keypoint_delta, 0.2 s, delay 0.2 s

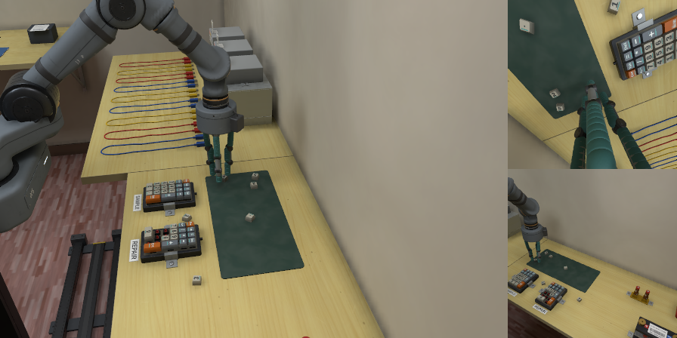R -97 645 984, 0 100 -1, -87 -1 -49, 30. Base. Camera 687, 0 54 84, 100 1 0

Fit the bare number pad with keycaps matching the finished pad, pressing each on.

R509508523500500507504501500 B500500500
